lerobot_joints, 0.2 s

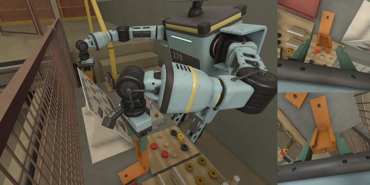R joints 107 35 -105 47 101 -81 117, 625 -394 106, 0 1 -100, 96 -29 0, 50. L joints 101 49 -78 78 85 -98 -143, 553 365 167, -1 0 -100, 15 -99 0, 66. Torso joints 482. Base. Camera 660 674 546, -32 -79 -52, -92 39 -4
{"right_j1.pos": 107.4, "right_j2.pos": 35.4, "right_j3.pos": -104.6, "right_j4.pos": 46.6, "right_j5.pos": 101.2, "right_j6.pos": -81.0, "right_j7.pos": 117.0, "right_grip.pos": 45, "left_j1.pos": 100.7, "left_j2.pos": 49.0, "left_j3.pos": -78.3, "left_j4.pos": 78.0, "left_j5.pos": 85.3, "left_j6.pos": -97.5, "left_j7.pos": -143.1, "left_grip.pos": 60, "t1.pos": 482.4, "forward.pos": 0.0, "left.pos": 0.0, "turn_left.pos": 0.0}

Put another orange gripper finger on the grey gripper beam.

{"right_j1.pos": 107.4, "right_j2.pos": 35.5, "right_j3.pos": -104.6, "right_j4.pos": 46.7, "right_j5.pos": 101.1, "right_j6.pos": -81.0, "right_j7.pos": 117.0, "right_grip.pos": 36, "left_j1.pos": 100.7, "left_j2.pos": 49.0, "left_j3.pos": -78.3, "left_j4.pos": 78.0, "left_j5.pos": 85.3, "left_j6.pos": -97.5, "left_j7.pos": -143.1, "left_grip.pos": 60, "t1.pos": 482.4, "forward.pos": -0.2, "left.pos": 0.1, "turn_left.pos": 0.0}
